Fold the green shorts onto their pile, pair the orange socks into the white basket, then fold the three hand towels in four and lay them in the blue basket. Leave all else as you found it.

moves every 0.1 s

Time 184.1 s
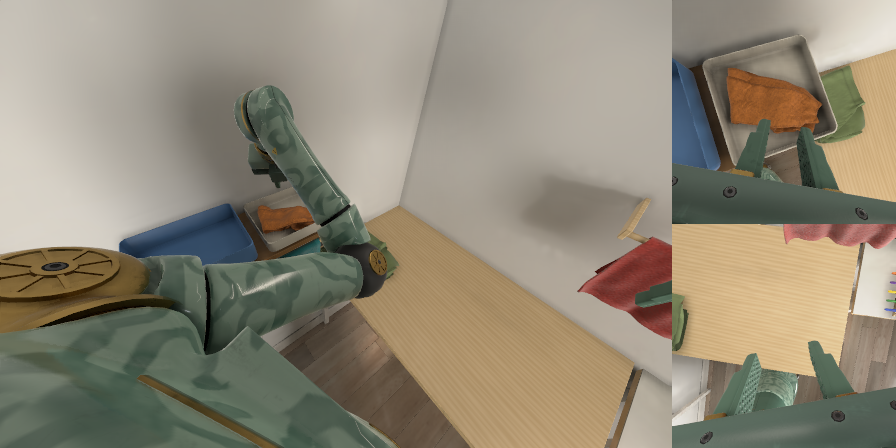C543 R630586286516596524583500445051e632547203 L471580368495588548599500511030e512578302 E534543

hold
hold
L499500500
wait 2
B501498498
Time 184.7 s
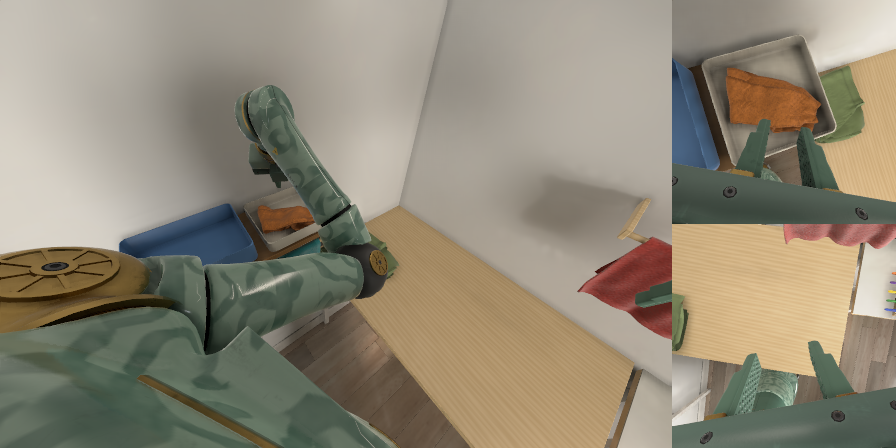C543 R630586286516596524583500445051e632547203 L472580368495588548599500511030e512578302 E534543

B504491492
B509480484
B514470475
B517462468
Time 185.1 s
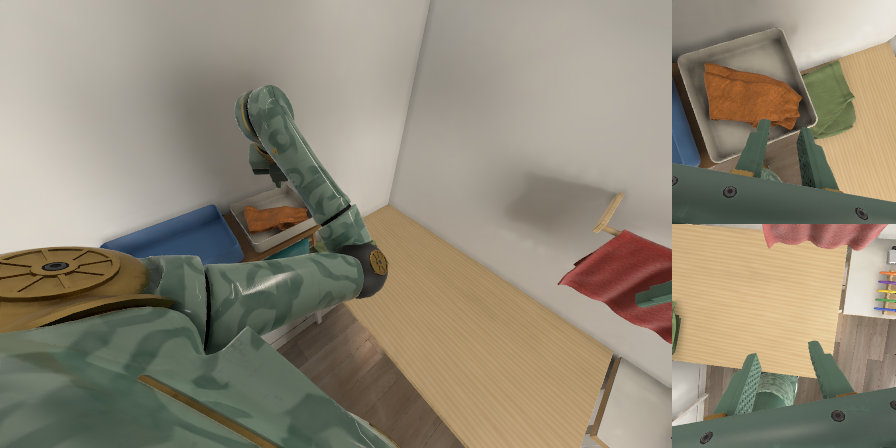C543 R630585286516596524583500445051e634547203 L472580368495588548599499511030e514578301 E534543

B519455462
B522450458
B523446455
B523446455
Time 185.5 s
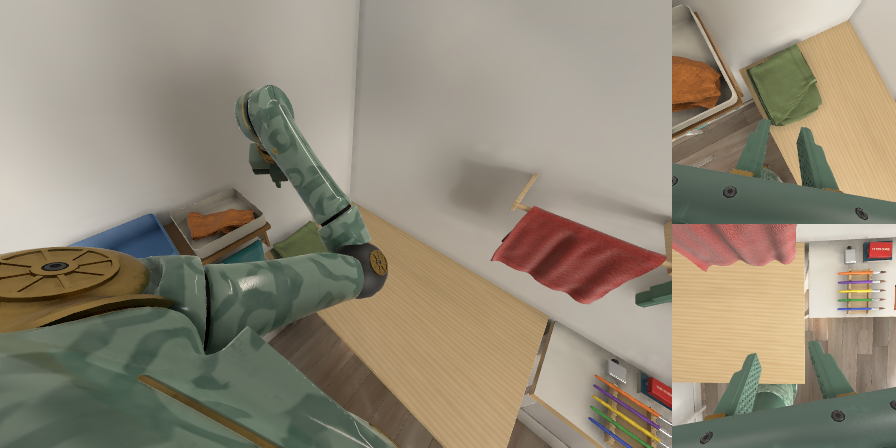C543 R630586286516596524583500445051e633547203 L472580368495588548599500511030e513578301 E534543

B522447456
B521450459
B520455463
B517463468
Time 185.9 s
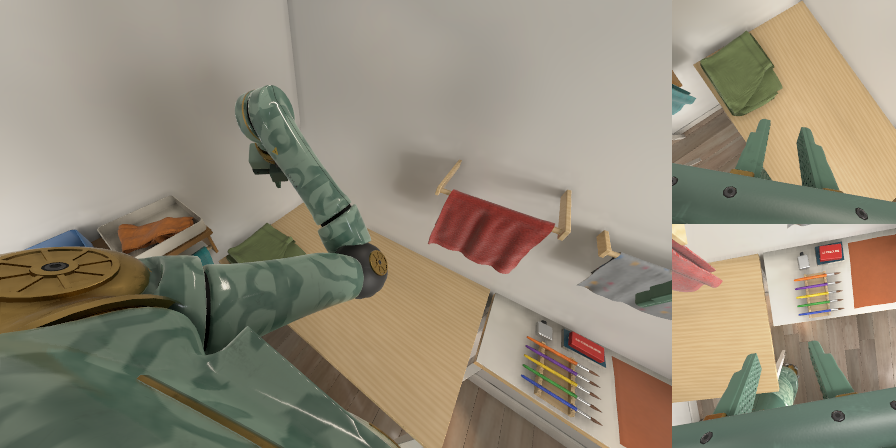C543 R630586286516596524583500445051e631547204 L471580368494588548599500511030e511578302 E534543

B513471475
B508481484
B504491493
hold
